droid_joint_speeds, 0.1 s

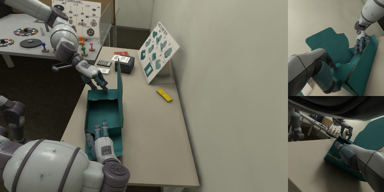R joints 77 28 -40 32 101 -99 -108, 771 -314 730, -13 31 -94, -18 92 33, 35, tips 73 128 91, 37 176 120, 6 191 125. L joints 70 38 -73 112 -1 -49 60, 721 -25 832, 44 -15 -88, -77 44 -46, 27, tips 19 -24 152, 22 -88 154, 8 -55 87. Torso joints 462. Base. Camera 872 -649 1384, 9 74 -67, 99 -2 11

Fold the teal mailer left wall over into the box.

[0.00, -0.02, -0.01, -0.06, -0.01, 0.00, -0.04, 0.83, 0.000, 0.000, 0.000, 0.000, 0.000, 0.000, 0.000, 0.000, 0.000, 0.05, 0.01, -0.05, -0.07, 0.15, 0.16, -0.11, 0.91, -0.005, 0.039, 0.007, -0.007, -0.033, 0.005, 0.000, 0.000, -0.014, 0.009, 0.000, 0.000, 0.00]
